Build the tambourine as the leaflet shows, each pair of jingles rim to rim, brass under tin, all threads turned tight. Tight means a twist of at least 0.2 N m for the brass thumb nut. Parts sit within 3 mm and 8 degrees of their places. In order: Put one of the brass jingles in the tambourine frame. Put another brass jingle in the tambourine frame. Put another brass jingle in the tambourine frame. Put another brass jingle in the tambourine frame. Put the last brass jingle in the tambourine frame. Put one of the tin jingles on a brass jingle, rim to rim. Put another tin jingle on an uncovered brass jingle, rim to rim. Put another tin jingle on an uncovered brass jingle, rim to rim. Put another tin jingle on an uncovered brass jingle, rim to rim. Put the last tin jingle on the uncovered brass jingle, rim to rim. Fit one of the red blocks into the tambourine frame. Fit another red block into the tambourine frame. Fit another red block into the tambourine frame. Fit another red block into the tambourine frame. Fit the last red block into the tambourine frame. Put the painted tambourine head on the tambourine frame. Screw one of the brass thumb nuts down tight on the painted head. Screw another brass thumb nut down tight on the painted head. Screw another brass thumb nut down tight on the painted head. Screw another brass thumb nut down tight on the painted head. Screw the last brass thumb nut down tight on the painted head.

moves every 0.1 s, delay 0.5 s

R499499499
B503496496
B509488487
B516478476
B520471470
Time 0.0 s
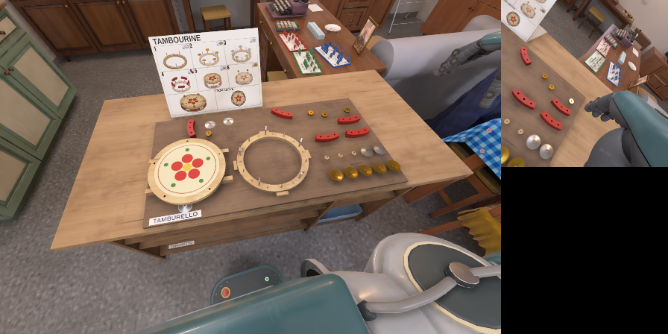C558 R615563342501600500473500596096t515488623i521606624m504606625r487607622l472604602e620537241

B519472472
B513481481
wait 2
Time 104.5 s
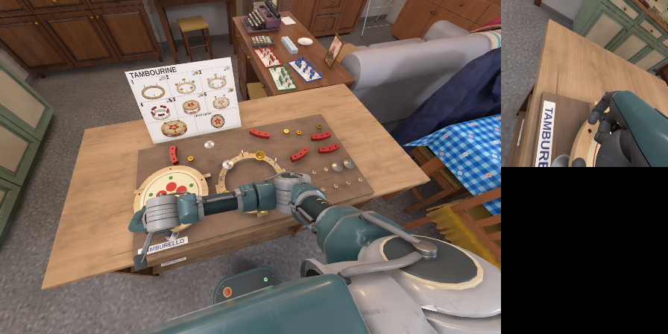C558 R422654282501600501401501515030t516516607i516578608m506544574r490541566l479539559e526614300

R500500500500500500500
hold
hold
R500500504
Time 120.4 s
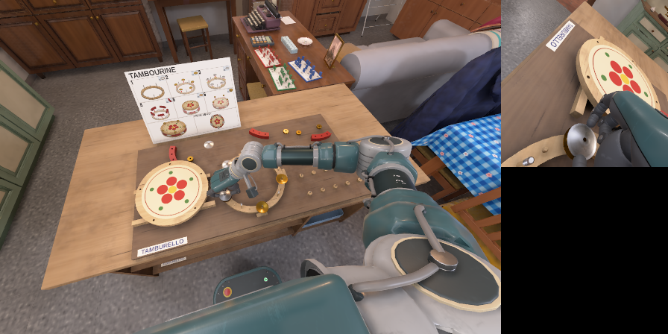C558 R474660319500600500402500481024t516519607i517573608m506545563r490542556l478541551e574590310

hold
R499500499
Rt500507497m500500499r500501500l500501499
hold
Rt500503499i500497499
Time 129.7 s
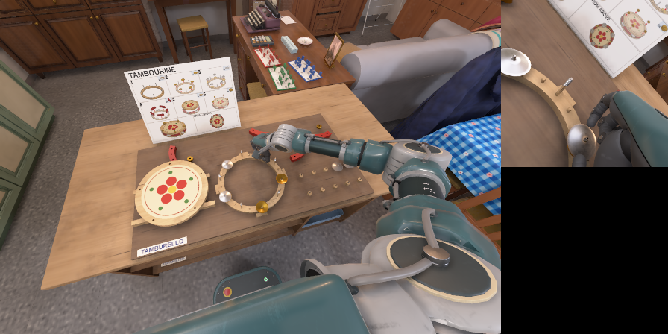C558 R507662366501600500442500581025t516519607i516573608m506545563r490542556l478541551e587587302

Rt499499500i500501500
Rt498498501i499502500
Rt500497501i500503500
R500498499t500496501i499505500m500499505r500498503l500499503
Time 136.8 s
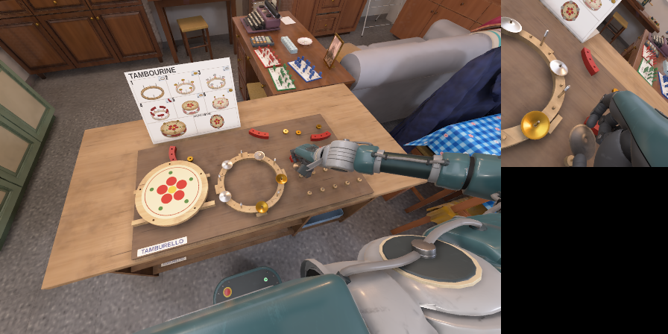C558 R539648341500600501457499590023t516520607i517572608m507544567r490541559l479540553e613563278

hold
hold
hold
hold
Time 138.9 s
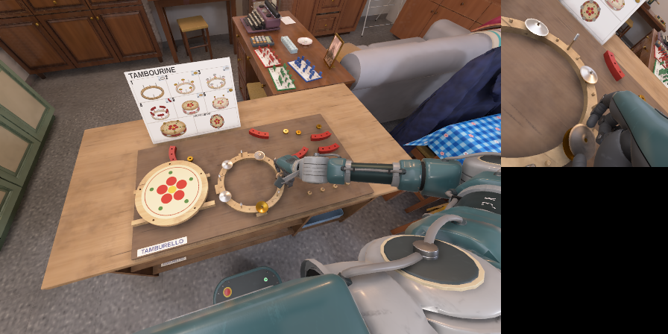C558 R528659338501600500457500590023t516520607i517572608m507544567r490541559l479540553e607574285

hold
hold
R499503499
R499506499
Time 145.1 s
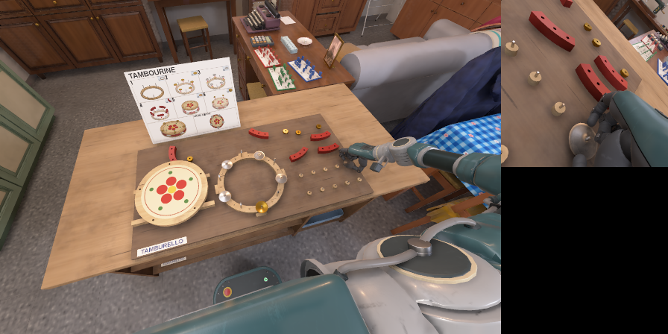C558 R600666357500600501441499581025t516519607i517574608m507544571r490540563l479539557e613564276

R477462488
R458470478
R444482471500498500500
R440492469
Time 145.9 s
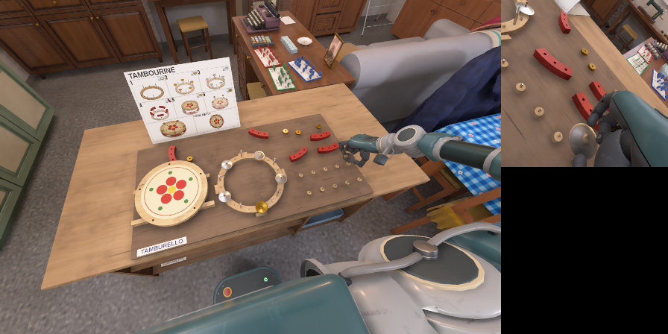C558 R587648350500600502440499580024t516519607i516574608m507544567r491541561l479540555e618551267

R454500474500499500500
R451500473
R445500470499499500500
R439501467499499500500
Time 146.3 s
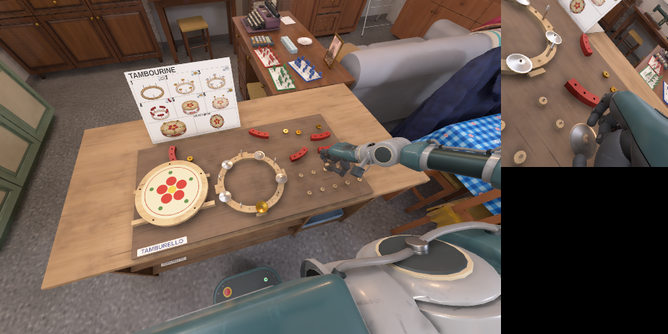C558 R569647341500600502439499579024t516519607i516574608m507544567r491541561l479540555e618549266

R436500467500498500500
R436500467
R437500467500499500500
R442506469500499500500
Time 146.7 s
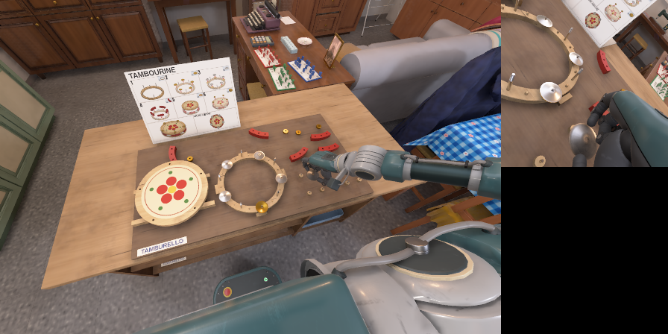C558 R548648330500600501438499578024t516519607i516574608m507544567r491541561l479540555e617553269

R450516472500498500500
R464524479
R482525489
R495520496
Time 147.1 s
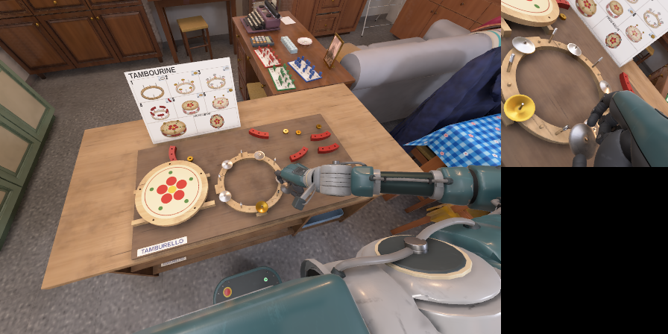C558 R526648319500600501436499577024t516519607i516574608m507544567r491541561l479540555e614563275

R500510498500499500500
hold
hold
hold
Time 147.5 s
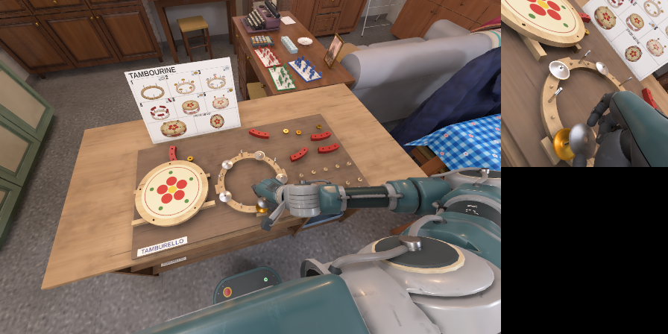C558 R509654309500600501435499576024t516519607i516574608m507544567r491541561l479540555e606582283

R499501500
hold
R499502499
R499502499
R499504499
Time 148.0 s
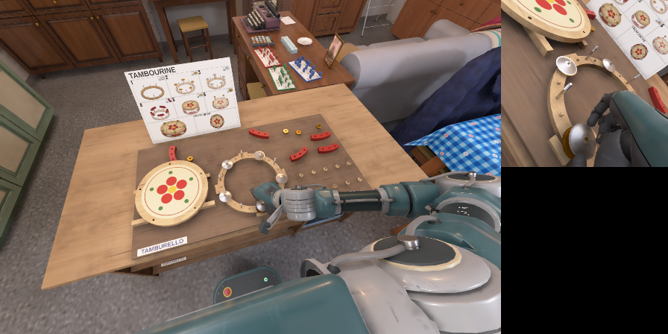C558 R508658309500600501435499576024t516519607i516574608m507544567r491541561l479540555e604585283

R499505499
R499504499
R499502499
hold
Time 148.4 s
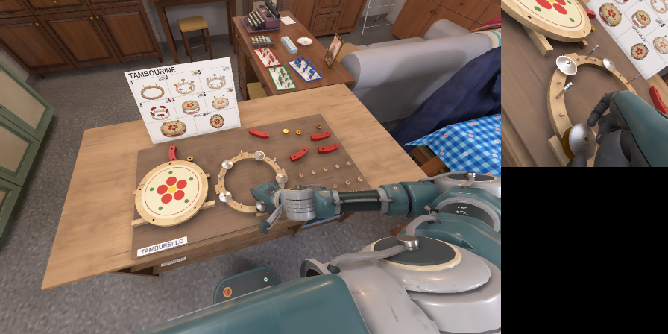C558 R508659309500600501435499576024t516519607i516574608m507544567r491541561l479540555e604586283

hold
hold
R500503499
R500506499e498500501
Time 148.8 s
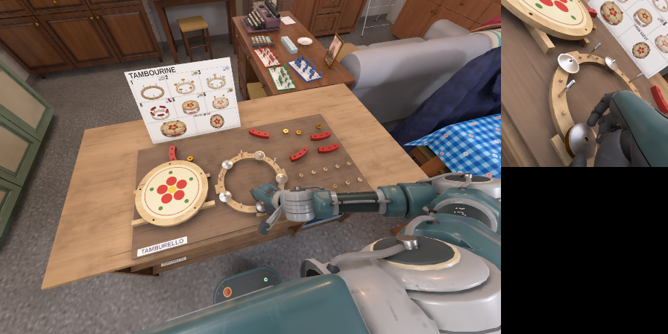C558 R508660309500600501435499576024t516519607i516574608m507544567r491541561l479540555e603587283

R500506499e498500501
R499502499e498499502
hold
hold
hold
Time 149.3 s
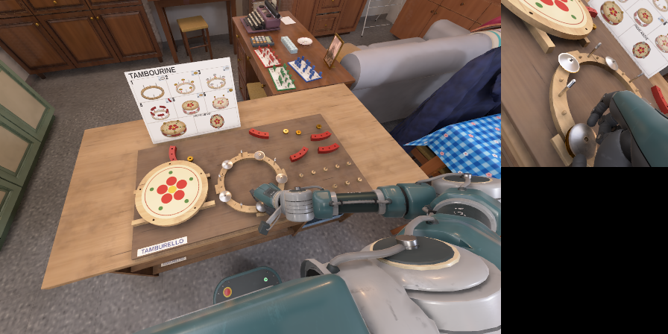C558 R508662309500600501435499576024t516519607i516574608m507544567r491541561l479540555e603587283

R500500499500501499500t500502499i501498499
Rt500501500i500499500
R499499499500500500500t499499500i500501500
Rt498498501i499502500
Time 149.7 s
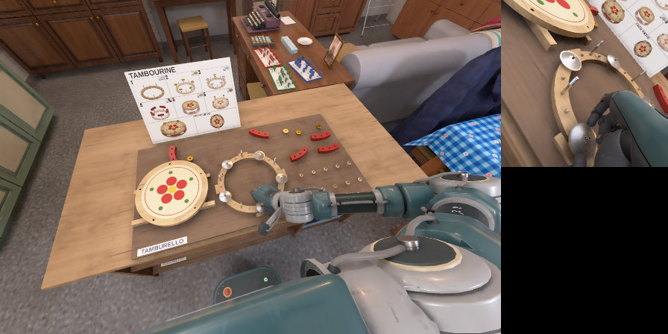C558 R508662309500600501435499576024t516519607i516574608m507544567r491541561l479540555e603587284

Rt498497501i499503500
R499499499t500497501i499504501m500500503r500500502l500500502
R499493499m500500505
R499484499m500500505r499500503
R500469499m500500503l500500502
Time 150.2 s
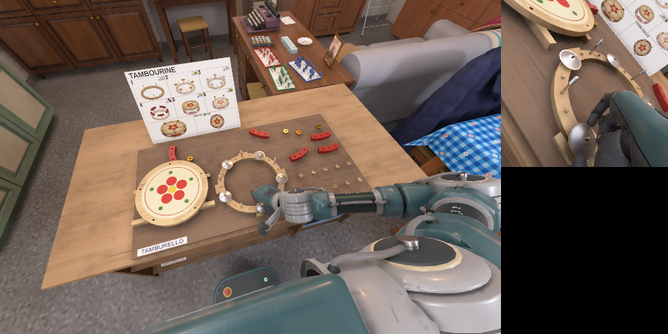C558 R508662309500600501435500576025t516519607i516575608m507544567r491541561l479540555e603587284

R500459499t500499500m500500502r500500502
R500461499r500500502
R499471499
R499484498r500499501l501499501
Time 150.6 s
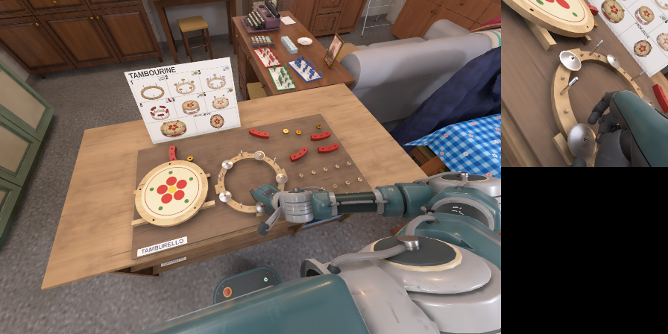C558 R508662309500600501435500576030t515516608i516579609m507543570r491541562l478540557e603587284

R499494499
hold
hold
hold
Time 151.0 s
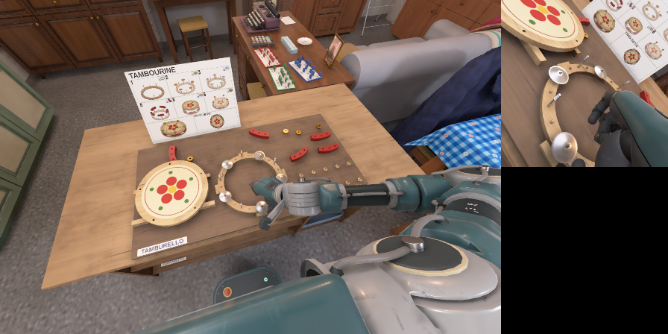C558 R508648309500600501435499576031t516515608i516579609m507543574r490541565l478540559e605581284

Rt500500501i500501501m500500501
Rt501496507i501507509m499501512
Rt504487514i502517515m498510532
Rt501479514i505522513m499539546
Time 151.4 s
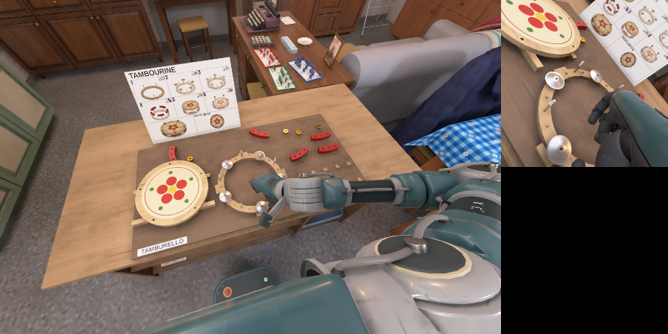C558 R508644309500600501435500576031t516515608i516579609m507543574r490540566l479539559e606579285

Rt497479507i505514506m501559536
Rt499487501i506504501m502543516
Rt499494499i504502499m501525501
Rm500510499
hold
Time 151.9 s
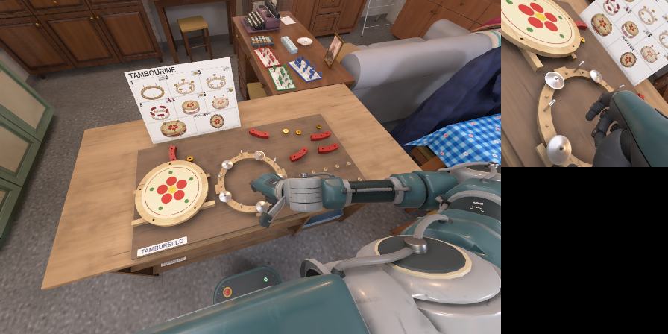C558 R508644309500600501435500576051t518505620i517594622m505548599r490540566l479539559e606579285

R502499502t499506501i500497500m500492500
R506499508t499512501i500492500m500488500
R512499518t500513501i500493499m500488500
R519499527500501500500t500513500i500495498m500488500
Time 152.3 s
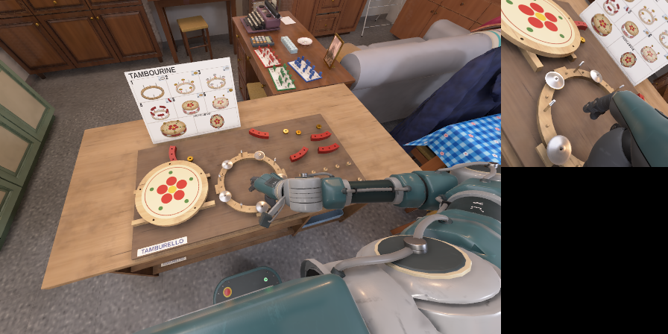C558 R508644309500600501435500576096t516488623i523603625m506602625r490540566l479539559e606579285

R525499535500502500500t500513500i500493499m500488500
R529499540t500513500i500488500m500488500
R531499542500502500500t500512500i500488500m500488500
R531499543t500510500i500488500m500490500
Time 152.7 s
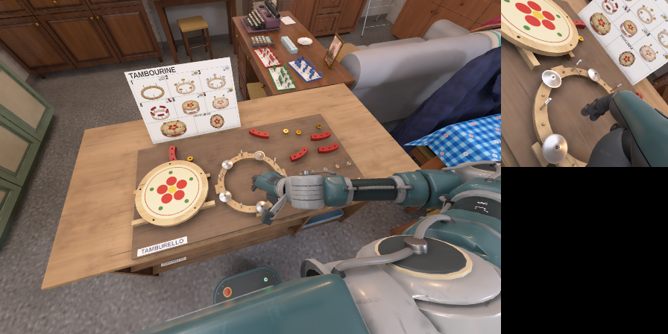C558 R510644313500600501435500576080t515499624i523593626m506594625r490540566l479539559e607577284

R531499543501502500500t500502500i500495500m500495500
R531499543501502500500t500502500i500495500m500497500
R531500543501502500500t500499500i500499500m500499500
R531500543500502500500t500505499i500497499m500497499r500500499l500500499
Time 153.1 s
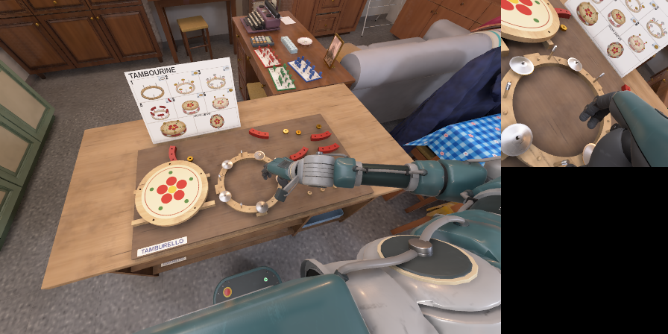C558 R520644326500600500436500577054t515513624i523583625m506580625r490540566l479539559e610570282

R531500543500502500500t500502500i500498500m501500500r500501500l500501500
R531501542500502500500t500502500m500499500l500501500
R527507537501502500500t500505500i500497500m500498500r500500499l500500499e494503510
R522516530501502500500t500501500i501500500m500501500r500499500l500499500
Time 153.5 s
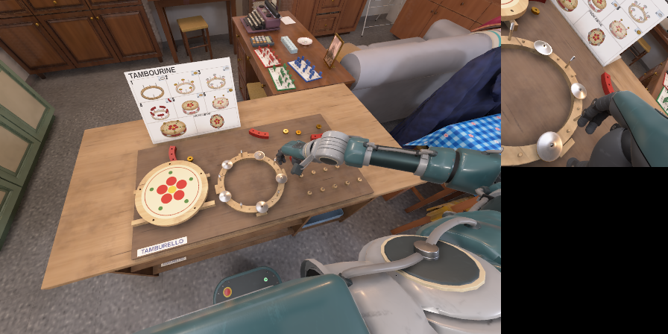C558 R534644346501600501438500579040t515519624i523574625m506572625r490540566l479539559e611565281

R513521519t500499500
R506520508r500500501
R501513500i500501500
R499506498
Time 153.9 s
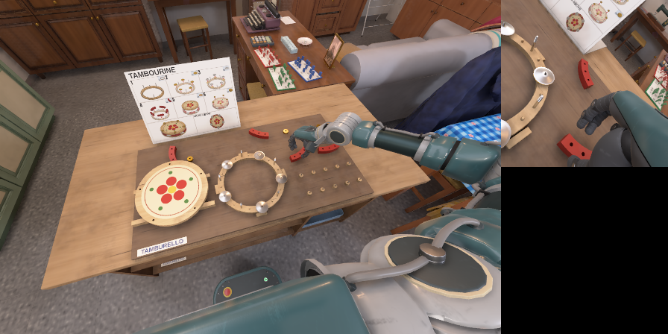C558 R547645363500600500441500580034t515522624i523571625m506571625r490541566l479540559e610566284

hold
R499500499500501500500
hold
R499499498
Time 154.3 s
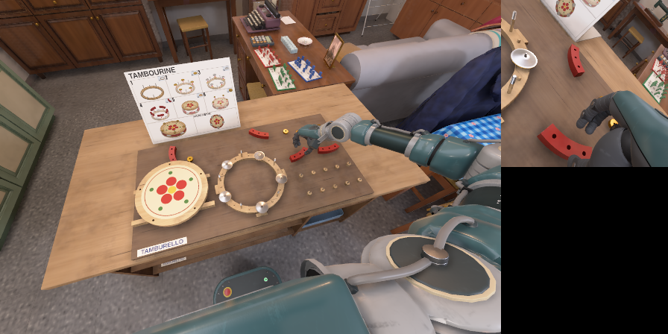C558 R550652368500600500441500581036t515522624i524572625m506572625r490540566l478539559e607569286

hold
R499500498
R499506498
R499512498
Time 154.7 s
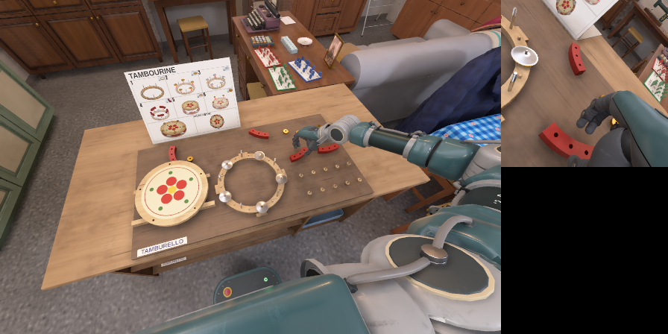C558 R550653368500600500442500581036t515521624i524573625m506573625r490540566l478539559e607570287

R499516498
R499516499
R499514499
R499510498
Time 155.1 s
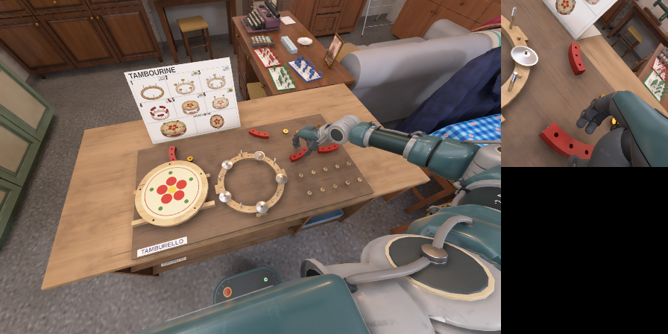C558 R550654368500600500442500581036t515521624i524573625m506573625r490540566l478539559e607570287

R499504499
R499501499
hold
hold
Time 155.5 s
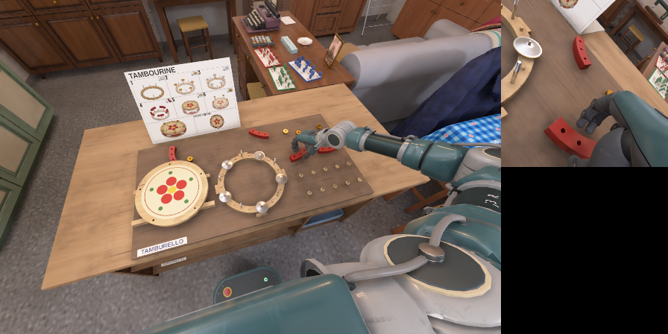C558 R550661368500600500442500581036t515521624i524573625m506573625r490540566l478539559e605573288

hold
hold
hold
R498498498
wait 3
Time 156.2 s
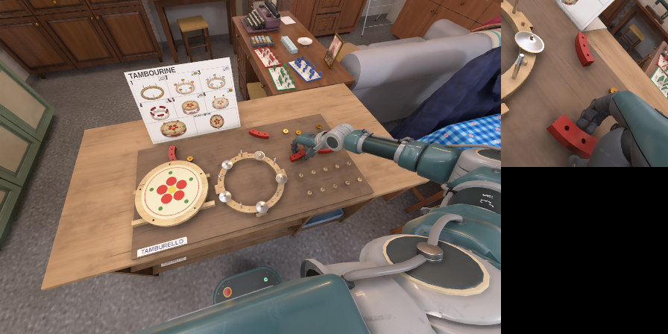C558 R550662368500600500442500581036t515521624i524573625m506573625r490540566l478539559e605574288

Rt500503500i500498500m500498500
Rt500505500i500495500m500495500
R499500498
Rt500504500i500495500m500495500
Rt500503500i500495500m500495500
Rt500503500i500495500m500495500
Rt500504500i500495500m500495500
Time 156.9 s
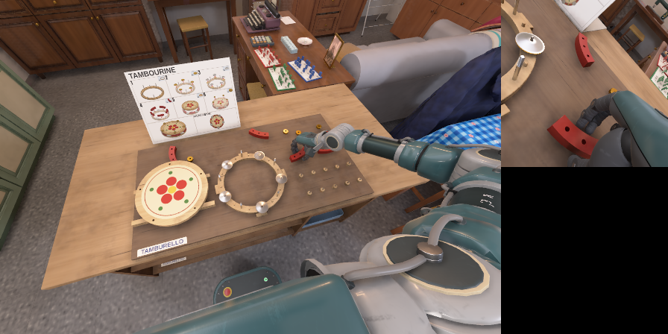C558 R550662368500600500442500581035t515522624i524572625m506572625r490540566l478539559e605574288

R499498498t500501500i499500500m500499500
R499496498t500509497i499497498m500497498r500500499l501501499
R499493499t501518494i499493497m499493496r500500497l501501498
R499490499t502522492i499489496m499490495l501500497
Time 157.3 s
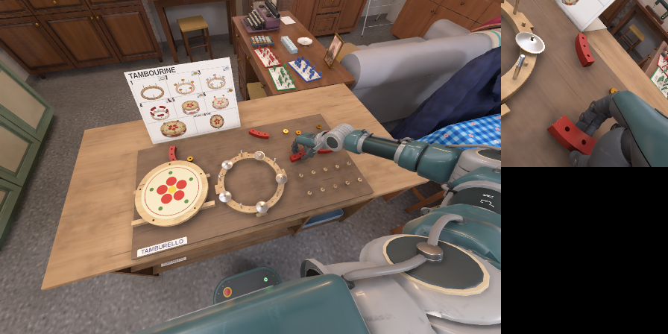C558 R550662367500600500442500581023t515527624i524566625m506566625r490540566l478539559e605574288

R499488499500499499500t502521493i498489497r500500497l500500497
R499483498500495499500m500490496r500500497
R498477498500489500500r500500497l501501498
R496472497500480500500r500500497l501501498
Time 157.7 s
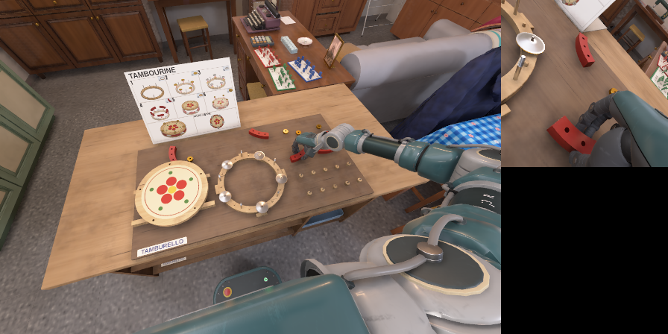C558 R550662367500600500442500581021t515528624i524564625m507564625r490540566l479539559e605574288

R494470497500472500500
R485472493500466500500r500501497l500500498
R474478488500462501500
R465487484500460501500e486508518
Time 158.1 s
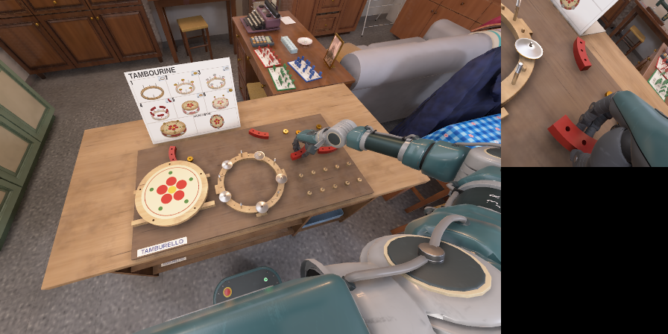C558 R550657367501600500440501580019t515530624i523563625m506563625r490540562l479539556e606572287

R462494482500459500500r499501499l500501499e480511524
R461498482500459500500e477513524
R463500482500460500500e473514526
R467501484500460500500r500501499l500501499
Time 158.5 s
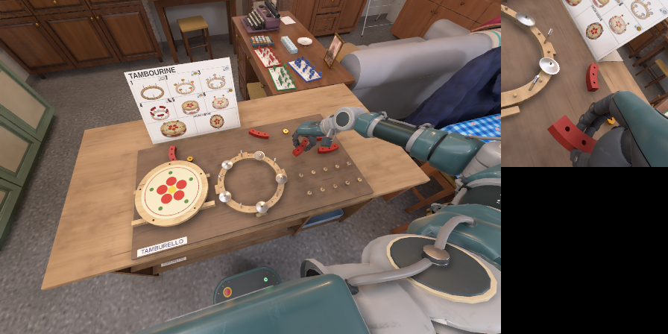C558 R548646366501600500417501555018t515530624i523563625m507563625r490540559l479540553e606569288

R472501487500460500500
R480504490500467500500
R488506494500477500500
R495506496500487499500
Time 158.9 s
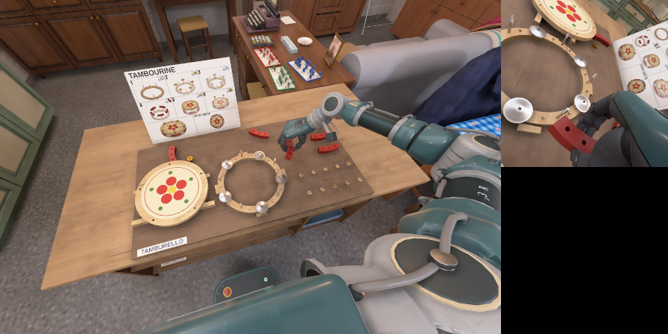C558 R534643360501600501400501503018t515530624i523563625m507563625r490541557l479541552e600573296

hold
hold
hold
hold
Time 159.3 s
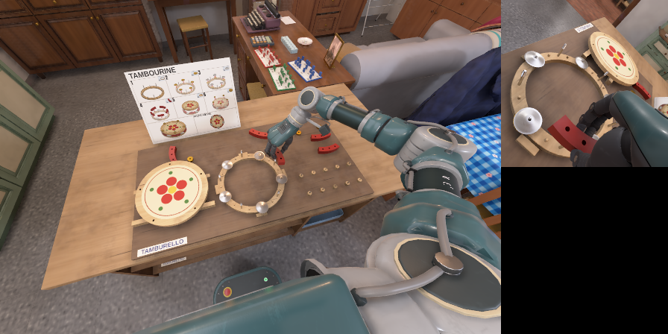C558 R523644355500600501412500452018t515530624i523563625m507563625r490542556l478542551e589578305

hold
R500500499
hold
hold
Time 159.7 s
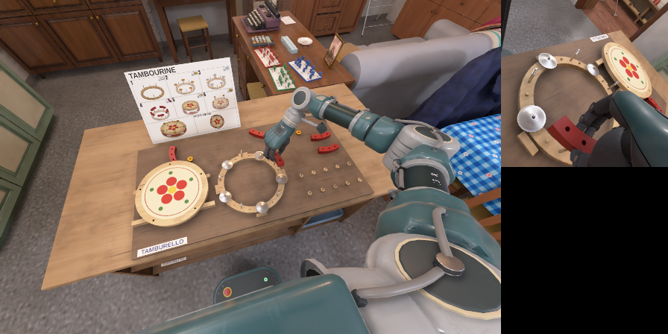C558 R522646354501600501418501442018t515530624i523563625m507563625r490542556l478542551e585579307

hold
R499500499499498500500
R499501498498496500500
R498502498
R499502498
R500503498
R500504499
R499505499
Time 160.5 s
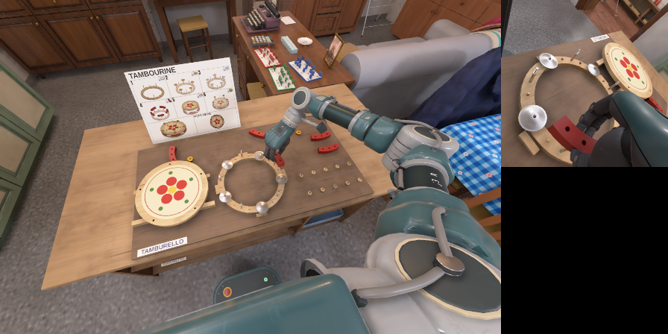C558 R522646354501600500419501441018t515530624i523563625m507563625r490542556l478542551e585580307

R499505499
R499503498
hold
hold
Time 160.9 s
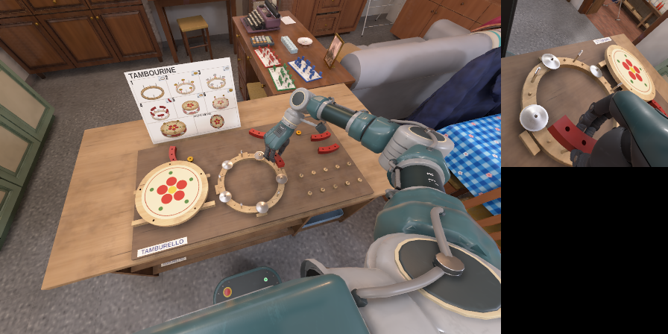C558 R522648354501600499420500440018t515530624i523563625m507563625r490542556l478542551e584580308

R499503498
R499508498t501520494i499490497r500501500
R499517499
R500522499
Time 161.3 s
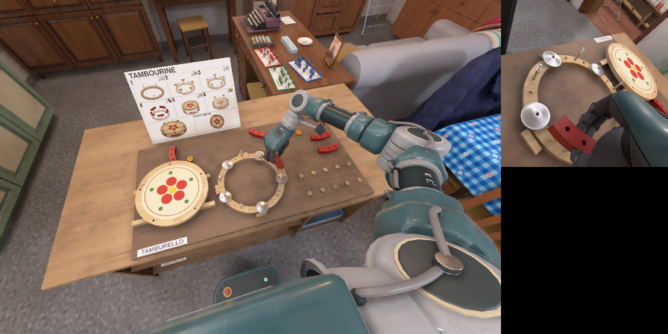C558 R522649354501600499420500440018t515530624i523563625m507563625r490542556l478542551e583581308

R500523499e493507502
R500519499
R498509499t502517494i499493498m499493498
Ri499495499
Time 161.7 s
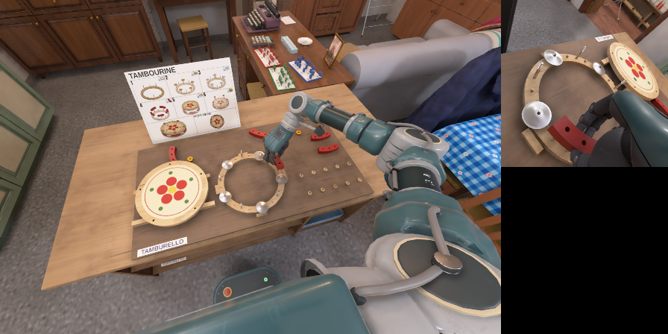C558 R522652354501600499420500440018t515530624i523563625m507563625r490543556l478542551e583582308

Rm500498500
Rt500513495i500494498m500498500
hold
R498501498t500507498i500497499m500499500
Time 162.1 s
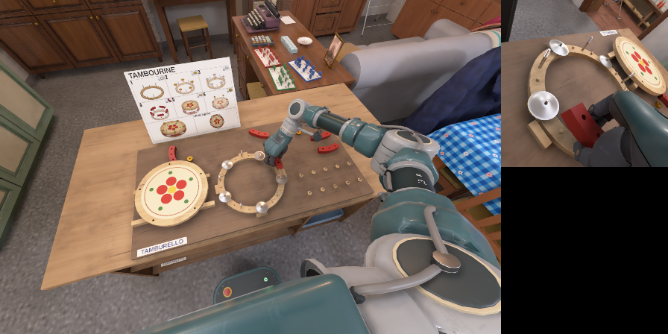C558 R522658354501600499420500440000t516540622i522556623m506554621r490543556l478542551e580584308

R499499499t500501500i499500500m500501500
R500499499t500499500i499502500m500502500
Rt500499499i499502500m500503500
Rt500499499i500502500m500504500
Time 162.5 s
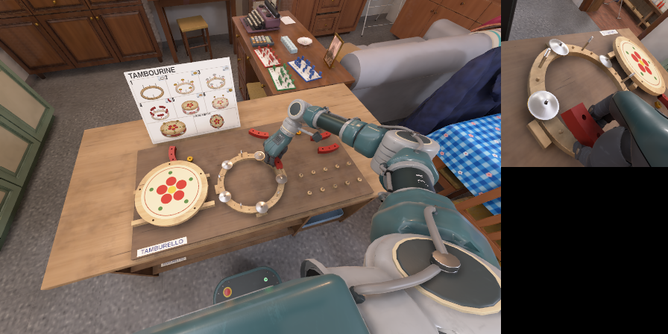C558 R522658354500600499420500440000t516539622i523555623m506551621r490543556l478542551e580584308

Ri500502500
Rt500499500
hold
hold
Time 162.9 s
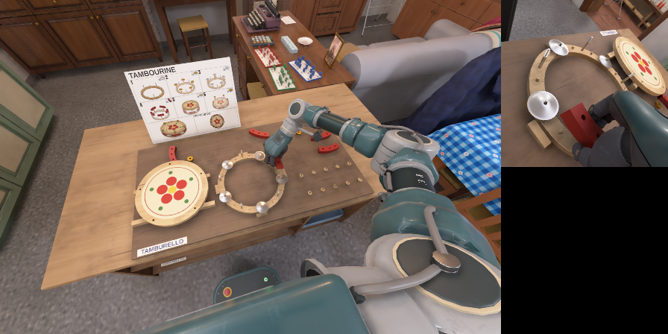C558 R522658354501600499420500440002t516537622i522556623m506552621r490543556l478542551e581584308

hold
Rm500501500
Rt499491501i501508501m500510502r500498503l500499503
Rt499487502i501512502m500514503r500497504
Rt499488502i501511501m501513503r500498506l501498506
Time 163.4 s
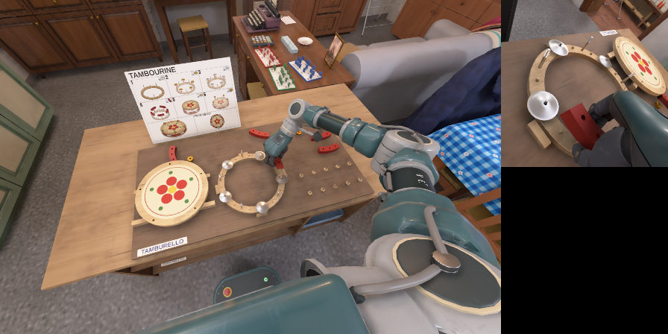C558 R522658354501600499420500440006t516536622i522559623m506556621r490543556l478542551e581584308

Ri501506501r500499506l500499503
R499498499t500497501m500504502r500499505l500500503
R499495499i500502501m500502501r500500505l500500502
R499491499500500499500t500499500i500501500
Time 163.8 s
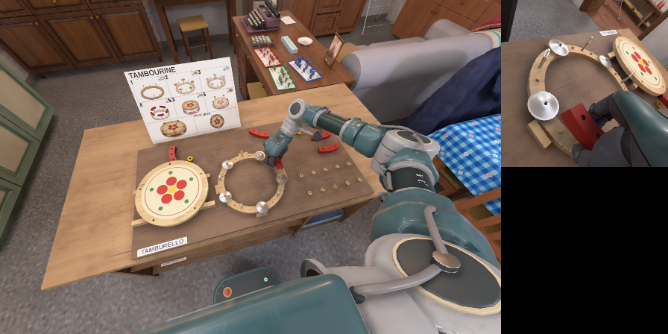C558 R522658354501600499420500440011t516534622i522561624m506559621r490542557l478542551e581584308

R498489499499503497500r500501501
R498489499498506494500l500500501
R497490499497508492500r500500499
R497489500497509491500
